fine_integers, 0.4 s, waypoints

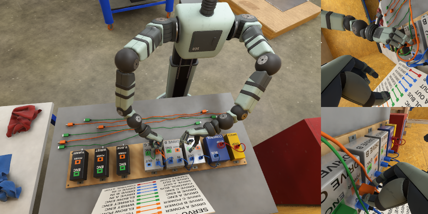R 568 -285 923, 69 0 -73, 0 100 -1, 6, tips 12 26 105, 13 52 106, 6 38 53, -8 37 46. L 604 -166 1050, 70 -50 -52, 48 86 -18, 20, tips 12 -17 105, 12 -62 105, 5 -36 62, -8 -34 55. Base. Camera 793 -331 1778, -48 10 -87, 13 99 4
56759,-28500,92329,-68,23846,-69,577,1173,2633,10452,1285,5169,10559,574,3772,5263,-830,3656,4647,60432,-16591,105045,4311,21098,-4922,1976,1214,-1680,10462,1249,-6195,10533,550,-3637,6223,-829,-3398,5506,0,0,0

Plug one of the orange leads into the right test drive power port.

56586,-29119,91361,-102,23873,-209,0,1818,6057,8594,2040,1771,8509,575,3772,5363,-826,3566,4728,60448,-16625,105010,4310,21166,-4920,1961,1200,-1691,10463,1242,-6170,10533,548,-3677,6148,-828,-3398,5516,7,-18,-9
